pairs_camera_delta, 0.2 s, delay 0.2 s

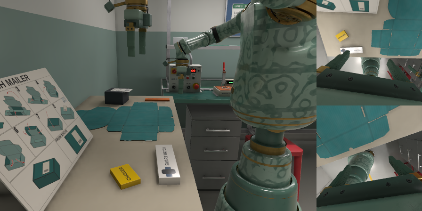R 115 -78 1147, -2 98 20, 13 -19 97, 110. L -67 -174 729, -1 96 28, 20 -28 94, 110. Base. Camera 361, 1 -96 -28

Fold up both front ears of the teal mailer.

R: position x=+0 y=+0 z=+0 | L: position x=+0 y=+0 z=+0 | base forward=+39 left=-59 turn_left=+4.6
